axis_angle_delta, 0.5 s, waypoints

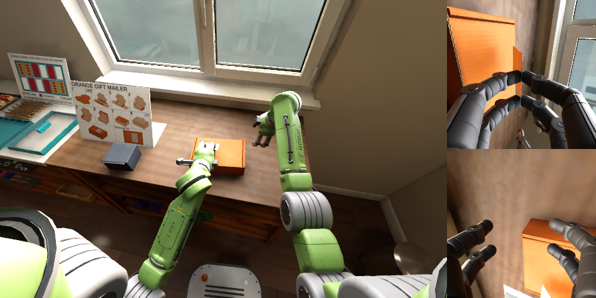R 652 -101 151, 37 17 -91, -93 1 -37, 69, tips 18 -43 147, 18 42 147, -18 43 147, -18 -43 147. L 535 104 174, 88 0 -47, 47 -1 88, 0, tips 18 6 145, 18 -7 146, -18 -7 146, -18 5 146. Base. Head 5 51. Camera 109 7 708, 63 6 -78, 9 -100 0

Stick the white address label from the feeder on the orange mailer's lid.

right position: -0.1 0.0 0.1; rotation: 0.05 -0.66 -0.75 0.7; gripper: 6.9; thumb: 0.0 0.0 0.0; index: 0.0 0.0 0.0; middle: 0.0 0.0 0.0; ring: 0.0 0.0 0.1
left position: 3.4 -4.8 -0.3; rotation: -0.42 0.07 -0.90 0.4; thumb: 0.0 -0.6 -0.3; index: 0.0 0.6 -0.3; middle: 0.0 0.7 -0.3; ring: 0.0 -1.0 -0.5
base: 0.0 0.0 0.0
head: -0.1 0.0
